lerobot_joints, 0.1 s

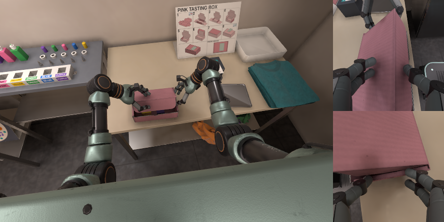R joints 27 0 69 30 -96 12, 559 -126 85, 0 49 -87, 99 -13 -7, 59, tips 0 -38 145, 12 38 146, -12 38 147. L joints 16 -8 90 35 -94 4, 526 34 140, 14 -67 -73, -98 -1 -18, 50, tips 0 35 146, 12 -30 147, -12 -33 147. Torso joints 803. Base. Camera 112 -8 747, 49 -6 -87, -13 -99 0
{"right_j1.pos": 27.5, "right_j2.pos": 0.5, "right_j3.pos": 69.0, "right_j4.pos": 30.1, "right_j5.pos": -95.7, "right_j6.pos": 11.6, "right_grip.pos": 47, "right_thumb_x.pos": 0.0, "right_thumb_y.pos": -38.0, "right_thumb_z.pos": 145.5, "right_index_x.pos": 11.5, "right_index_y.pos": 37.7, "right_index_z.pos": 146.3, "right_middle_x.pos": -11.5, "right_middle_y.pos": 37.9, "right_middle_z.pos": 146.8, "left_j1.pos": 15.8, "left_j2.pos": -7.6, "left_j3.pos": 89.6, "left_j4.pos": 34.6, "left_j5.pos": -93.7, "left_j6.pos": 3.9, "left_grip.pos": 40, "left_thumb_x.pos": 0.0, "left_thumb_y.pos": 35.5, "left_thumb_z.pos": 145.7, "left_index_x.pos": 11.5, "left_index_y.pos": -30.1, "left_index_z.pos": 146.9, "left_middle_x.pos": -11.5, "left_middle_y.pos": -32.8, "left_middle_z.pos": 146.7, "t1.pos": 802.8, "forward.pos": 0.0, "left.pos": 0.0, "turn_left.pos": 0.0}

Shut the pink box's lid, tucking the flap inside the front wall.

{"right_j1.pos": 27.6, "right_j2.pos": 0.2, "right_j3.pos": 66.6, "right_j4.pos": 29.0, "right_j5.pos": -94.0, "right_j6.pos": 10.8, "right_grip.pos": 52, "right_thumb_x.pos": 0.0, "right_thumb_y.pos": -37.3, "right_thumb_z.pos": 146.3, "right_index_x.pos": 11.5, "right_index_y.pos": 52.4, "right_index_z.pos": 147.8, "right_middle_x.pos": -11.5, "right_middle_y.pos": 38.5, "right_middle_z.pos": 146.8, "left_j1.pos": 16.1, "left_j2.pos": -7.6, "left_j3.pos": 88.7, "left_j4.pos": 34.6, "left_j5.pos": -92.8, "left_j6.pos": 3.4, "left_grip.pos": 37, "left_thumb_x.pos": 0.0, "left_thumb_y.pos": 32.9, "left_thumb_z.pos": 145.6, "left_index_x.pos": 11.5, "left_index_y.pos": -30.2, "left_index_z.pos": 147.1, "left_middle_x.pos": -11.5, "left_middle_y.pos": -31.3, "left_middle_z.pos": 146.5, "t1.pos": 801.7, "forward.pos": 0.0, "left.pos": -0.1, "turn_left.pos": 0.0}
